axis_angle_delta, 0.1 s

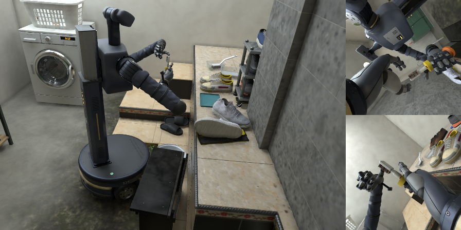R 429 83 854, 2 99 12, 99 -3 12, 0, tips 67 95 77, 21 55 94, 5 46 87, -12 45 82, -29 48 76. L 442 105 955, 16 -99 -2, 99 16 -2, 50, tips 15 -14 124, 23 -79 125, 6 -79 125, -10 -40 66, -22 -39 60. Base. Camera -375 -1497 1564, 42 74 -53, 88 -46 6

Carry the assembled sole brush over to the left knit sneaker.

right position: 0.0 0.0 0.0; rotation: -0.99 -0.15 -0.01 0.1; thumb: -0.3 0.0 0.3; index: 0.0 -0.2 -0.3; middle: 0.0 0.0 -0.5; ring: 0.0 0.0 -0.3; little: 0.0 0.0 -0.1
left position: 0.0 0.0 0.0; gripper: 5.0; thumb: 0.0 -0.1 0.0; index: 0.0 0.0 0.0; middle: 0.0 0.0 0.0; ring: 0.0 0.0 0.0; little: 0.0 0.0 0.0
base: 0.0 0.0 0.8
